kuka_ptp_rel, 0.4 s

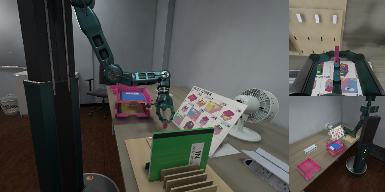R joints -34 17 78 -35 -101 -67, 459 183 865, 16 13 -98, -16 98 10, 11, tips 0 -14 153, 11 6 151, -13 7 153. Torso joints 789. Base. Camera 584 -561 1211, -32 91 -27, 94 35 7

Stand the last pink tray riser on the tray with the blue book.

PTP_REL {A1 -12.05, A2 -1.12, A3 10.87, A4 -2.00, A5 -2.68, A6 -13.29}
GRIP(0.0)
